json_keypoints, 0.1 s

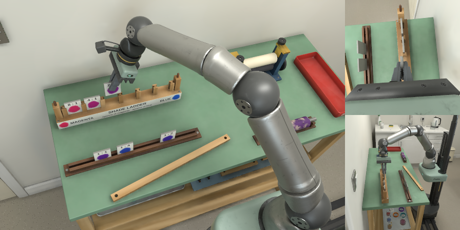R 572 404 144, -1 41 -91, 100 2 0, 5. Base. Camera -55 508 940, 49 -26 -83, -34 -94 10
{"arm": {"points": [573.4, 355.1, 253.8, 559.8, 403.7, 144.2, 584.8, 404.2, 144.2]}, "base": [0.0, 0.0, 0.000]}

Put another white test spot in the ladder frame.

{"arm": {"points": [578.6, 361.0, 243.5, 568.1, 410.1, 134.1, 588.1, 410.4, 134.2]}, "base": [0.0, -0.2, 0.000]}
